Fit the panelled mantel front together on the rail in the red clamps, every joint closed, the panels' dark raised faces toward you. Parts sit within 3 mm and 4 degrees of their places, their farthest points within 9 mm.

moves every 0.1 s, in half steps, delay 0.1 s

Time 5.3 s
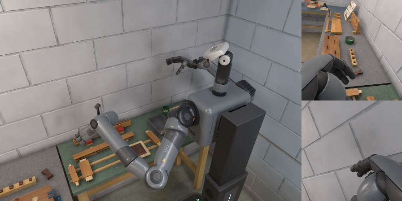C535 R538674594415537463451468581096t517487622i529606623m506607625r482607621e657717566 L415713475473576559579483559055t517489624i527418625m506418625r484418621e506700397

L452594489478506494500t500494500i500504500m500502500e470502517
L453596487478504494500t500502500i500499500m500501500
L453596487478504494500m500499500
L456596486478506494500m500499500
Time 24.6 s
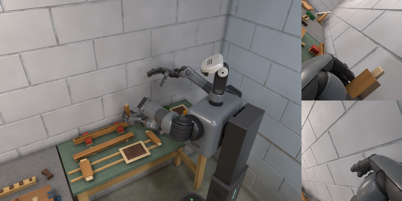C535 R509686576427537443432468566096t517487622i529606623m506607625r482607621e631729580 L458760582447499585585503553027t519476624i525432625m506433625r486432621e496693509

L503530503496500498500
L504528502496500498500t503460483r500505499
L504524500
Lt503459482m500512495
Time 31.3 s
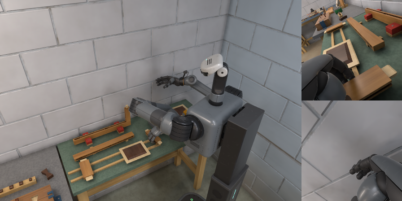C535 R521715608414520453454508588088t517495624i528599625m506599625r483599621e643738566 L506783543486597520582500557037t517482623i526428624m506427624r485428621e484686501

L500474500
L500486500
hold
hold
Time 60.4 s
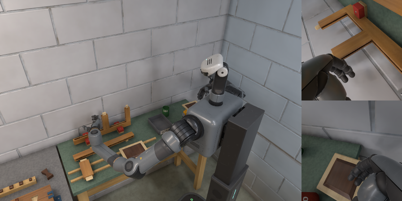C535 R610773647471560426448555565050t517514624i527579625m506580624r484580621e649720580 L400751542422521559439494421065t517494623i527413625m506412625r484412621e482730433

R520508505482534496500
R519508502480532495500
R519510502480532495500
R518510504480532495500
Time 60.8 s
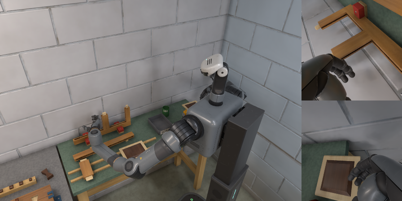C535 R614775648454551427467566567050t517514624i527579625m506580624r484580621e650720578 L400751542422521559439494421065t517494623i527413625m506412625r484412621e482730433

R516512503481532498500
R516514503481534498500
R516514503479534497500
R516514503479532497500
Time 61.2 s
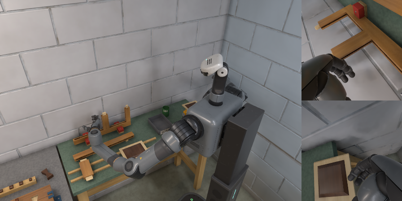C535 R617777649438542434485577563050t517514624i527579625m506580624r484580621e652721577 L400751542422521559439494421065t517494623i527413625m506412625r484412621e482730433

R513516501479532497500
R511518501479532497500
R511520501479532497500
R508522502479532497500
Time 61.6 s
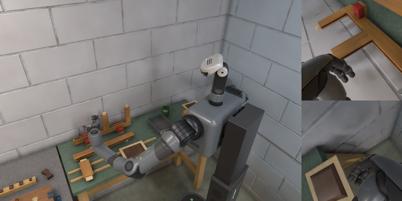C535 R619781649424533445501586551050t517514624i527579625m506580624r484580621e652722575 L400751542422521559439494421065t517494623i527413625m506412625r484412621e482730433

R506522501479532497500e507504494
R504522500478530499500e505504494
R503524499478530499500e503508493
R500526500478532499500
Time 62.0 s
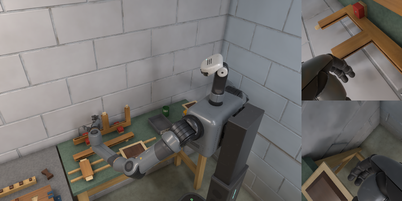C535 R620785650413527459512593535050t517514624i527579625m506580624r484580621e653724574 L400751542422521559439494421065t517494623i527413625m506412625r484412621e482730433

R498524499478532499500
R495524497478532501500
R494526499478530501500
R494524499479526502500
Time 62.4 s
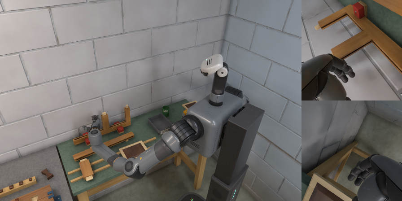C535 R619791650405521477518597515050t517514624i527579625m506580624r484580621e654726571 L400751542422521559439494421065t517494623i527413625m506412625r484412621e482730433

R494518499485520500500
R496512498489514499500
R498504499
hold
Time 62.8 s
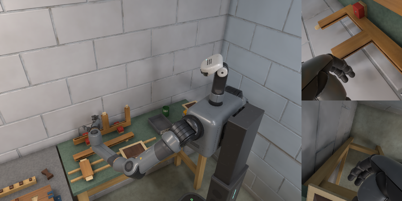C535 R618794651403519488519598502050t517514624i527579625m506580624r484580621e653728570 L400751542422521559439494421065t517494623i527413625m506412625r484412621e482730433

R500498500500500500500
R500500500
R498500499t500503500i500497500m500498500r500497500
R487498499t500505500i500495500m500496500r500495500
R478496496t500505500i500495500m500496500r500495500
R469496497t500504500i500495500m500496500r500495500
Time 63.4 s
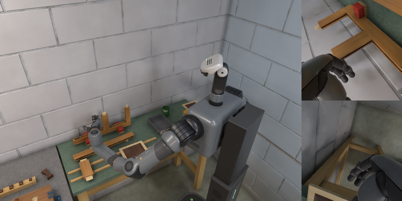C535 R617794651403519488519598502045t517516624i526577625m506578624r485578621e653729570 L400751542422521559439494421065t517494623i527413625m506412625r484412621e482730433

R467496496t500504500i500495500m500496500r500495500
R467498496t500504500i500495500m500496500r500495500
R469500495t500504500i500495500m500496500r500495500
R471498496t500504500i500495500m500496500r500495500
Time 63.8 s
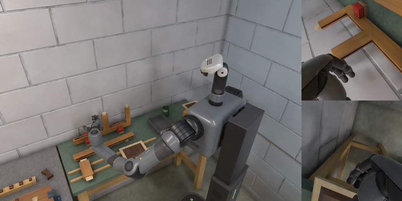C535 R610793650403519488519598502034t517521624i526571625m506573624r485571621e653730568 L400751542422521559439494421065t517494623i527413625m506412625r484412621e482730433

R473498496t500504500i500495500m500496500r500495500
R475500497t500504500i500495500m500496500r500495500
R477500498t500505500i500495500m500496500r500494500
Rt500505500i499495500m500496500r500494500
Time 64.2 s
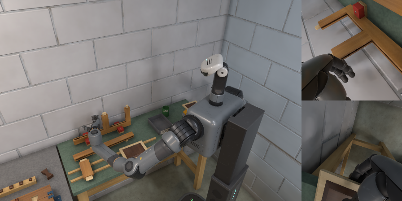C535 R605793649403519488519598502024t517525624i525564625m506568624r486565621e653731567 L400751542422521559439494421065t517494623i527413625m506412625r484412621e482730433

Rt500505500i499495500m500496500r501494500
R500500500t500505500i499494500m500496501r500500499
Rt500505500i499494500m500496501
Rt500501500i500499500m500495500
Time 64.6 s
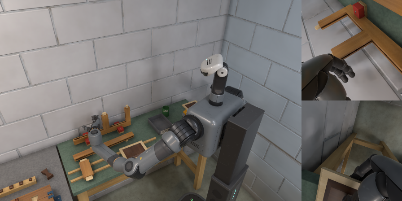C535 R603793649403519488519598502013t517531624i525559625m506563625r486560621e652732567 L400751542422521559439494421065t517494623i527413625m506412625r484412621e482730433

Ri500499499m500494500
Rm500494500
R503498499t501510498i499492498m500498499
R503488499t503527490i499484494m500495496r500498500
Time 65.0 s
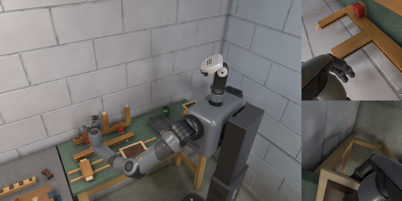C535 R603793649403519488519598502010t517531624i524558625m506558626r486562620e652732567 L400751542422521559439494421065t517494623i527413625m506412625r484412621e482730433

R504478500t505539481i498477490m500490494r500496499
R506470501t506541478i498474487m500488493r500496499
R509466500m500487493r500495499
R506468501
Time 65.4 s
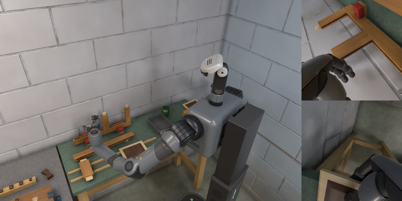C535 R604789649403519488519598502006t516535623i524557625m506558625r486561620e654731566 L400751542422521559439494421065t517494623i527413625m506412625r484412621e482730433

R504474500
R503486499r500495498
hold
hold
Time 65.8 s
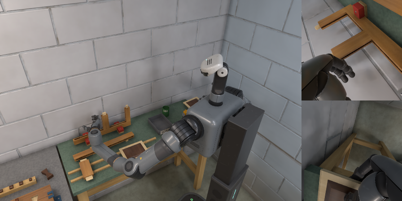C535 R605784649403520488519598502006t516535623i524557625m506558625r486560621e657730565 L400751542422521559439494421065t517494623i527413625m506412625r484412621e482730433

hold
R497492503505500503500 L504494500499502506500t500493500i500505500m500505500r500505500
R492482507513498506500 L510486502497508512500
R484470510522498510500 L518476504495514520500t500494500i500505500m500505500r500505500
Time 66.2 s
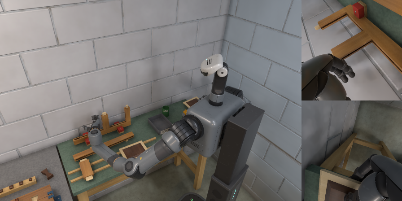C535 R604783650403519488519598504006t516535623i524557625m506558624r486559620e657730565 L400750542422520559439492421063t517493623i527414625m506413625r484413621e482730433

R477460511530496512500 L523470506495516526500t500496500i500502500m500501500r500504500
R473456510534496513500t508539479 L528466506493518530500t501485499i499508500m500504500
R468454507534496513500 L528464506492520532500t500497500i500502500m500501500
R462454500533494515500 L529464509492522532500t501489499i499508499m500506499
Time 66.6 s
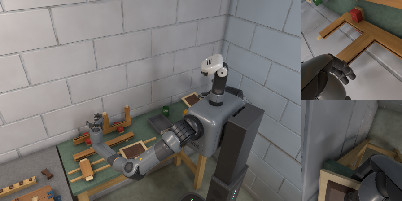C535 R600775652402514489511596524006t516535623i524557625m506558624r486559620e658732561 L405744543426509567433477429048t517483623i527420625m506418625r484419621e482728430

R456454491535492516500 L529466509494520532500t499507501i500498500m500501500
R448452483535492516500e502516472 L529466509494520532500
R441454475533490515500 L529468509492520532500
R430452466532488517500 L528466511492520532500m500499500
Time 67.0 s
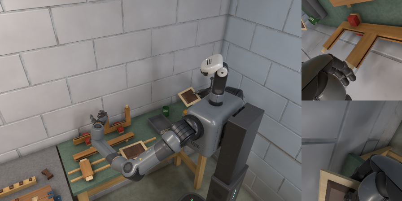C535 R591765651401507486499588548006t516535623i524557625m506558624r486559620e658735556 L412737546437496577431457442045t517483624i526422625m506421624r484420621e481726427

R423452458532486517500 L530470512494522532500
R418452453530486516500 L530470512494522532500
R418454449528484515500 L530472512494520532500
R418454445526484514500 L532472512494520532500
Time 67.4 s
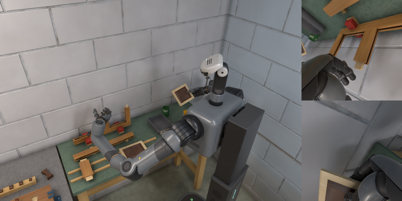C535 R575755642403500478485573567006t516535623i524557625m506558624r486559620e656740550 L419729548452487587436438455049t516486624i527420625m506420625r484420621e479723426

R418456443524484515500 L532474512494520532500
R417458440524484515500 L529472513494520532500
R418460438524484515500 L529474513495520531500
R420460439522484514500 L529476513495520531500
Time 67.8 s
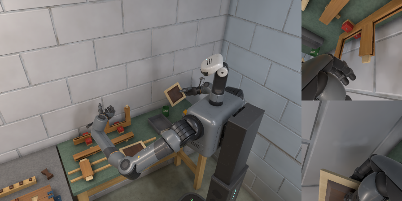C535 R557745629406495466469557576006t516535623i524557625m506558624r486559620e651744547 L426723551469481593447422467049t516486624i527420625m506420625r484420621e477720426

R422460435521484516500 L531478514494522532500
R424460434521484516500 L533478515494522532500
R423462432521484516500t509540478i498474487 L534478513494520532500
R426462431521484516500 L532478512494520532500
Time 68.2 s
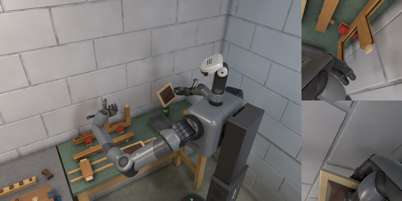C535 R540737615412492454454539580006t516535623i524557625m506558624r486559620e645748545 L433719554489480597463410477049t516486624i527420625m506420625r484420621e475716427

R425462428521484516500 L531480514494522532500
R428462427521484516500 L531480514495522531500
R430464426520484518500 L531482514495520531500
R434466428518484517500 L532482512494520532500
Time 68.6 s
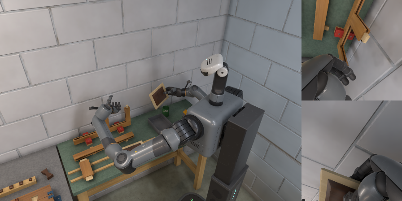C535 R524729600419490442441520578006t517535623i524557625m506557624r486558620e637751545 L441715557509484598483403485049t516486624i527420625m506420625r484420621e472712429

R439466432517484515500 L532480512494522532500
R454474448515488511500 L534482513495522531500
R469484466509494509500 L534482513495522531500
R486492483 L534482511494522532500
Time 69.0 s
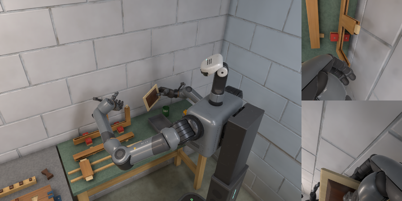C535 R511722586427490432432503573006t517535623i524557625m506557624r486558620e630753546 L448711560527492596505401490049t516486624i527420625m506420625r484420621e470708431

L533484511494522532500
R502500501500498500500 L533484511495520531500
L533482511495522531500
L533484511495522531500
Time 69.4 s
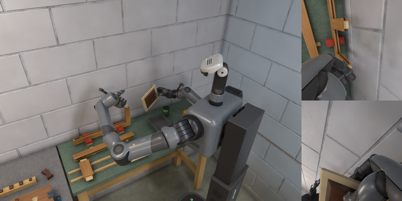C535 R509721583428490431431501572006t517535623i524557625m506557624r486558620e628753546 L456708562542504590527404492049t516486624i527420625m506420625r484420621e468704434

L531486510495522531500
L531484510494522532500
L533484509492522532500
L533484509494522532500
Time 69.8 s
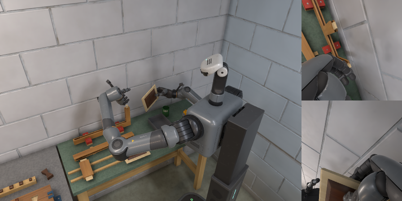C535 R509721583428490431431501572006t517535623i524557625m506557624r486558620e628753546 L463706564554520582547413490049t516486624i527420625m506420625r484420621e466699438

L532488508495520531500
L532486506495520531500
L532486506495522531500
L534488507495522531500
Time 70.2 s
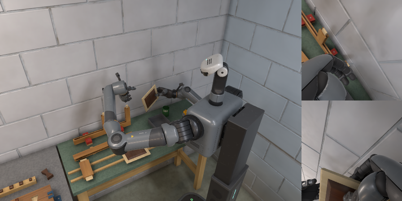C535 R509722584428490431431501572006t517535623i524557625m506557624r486558620e628753546 L470703565559537572565425484049t516486624i527420625m506420625r484420621e464695442

L533488509492522532500
L533488509492522532500
R502498501 L532488508494522532500
L532490506495522531500
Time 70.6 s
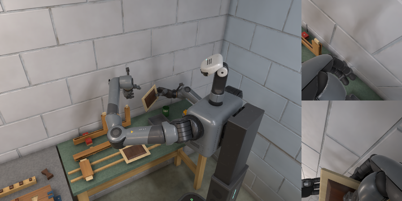C535 R509722583428490431431501572006t517535623i524557625m506557624r486558620e628753546 L477702566560554559577441476049t516486624i527420625m506420625r484420621e463690447

Rt507539479m500489495 L533490504495522531500
L533492504494520532500
L534492507494520532500
L532494506494520532500
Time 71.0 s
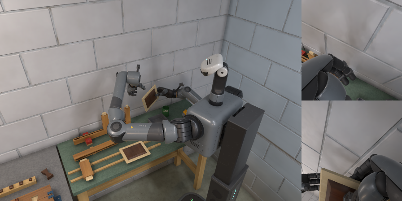C535 R509721584428490431431501572006t517535623i524557625m506557624r486558620e628753546 L484700567553570547584460465049t516486624i527420625m506420625r484420621e463685452

L532494506494520532500
L532496506494520532500
L532496506495522531500
L532498506492522532500
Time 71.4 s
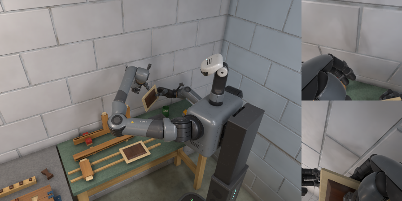C535 R509721584428490431431501572006t517535623i524557625m506557624r486558620e628753546 L490700568541584537586478454049t516486624i527420625m506420625r484420621e463680458

L530500507494520532500
L528502506495518531500
L526504505494518528500
L520502505496514522500
